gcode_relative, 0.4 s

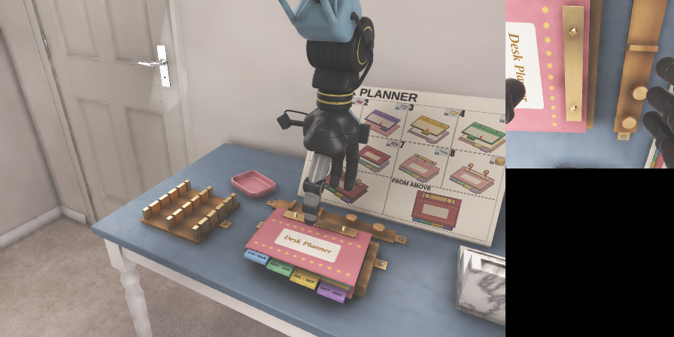R 800 -284 113, 0 0 -100, 99 17 0, 118, tips 0 -75 177, 30 69 178, 0 66 178, -30 69 178. Base. Camera 293 -522 450, 68 57 -46, 63 -77 -2

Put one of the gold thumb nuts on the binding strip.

G91 G1 X9.7 Y-9.2 Z-0.7 A0.1 B0.1 C-0.8 S91.7
M100 (thumb) 0.0 9.0 -0.7
M100 (index) 0.0 -13.6 -0.1
M100 (middle) 0.0 -13.0 -0.1
M100 (ring) 0.0 -13.1 -0.1
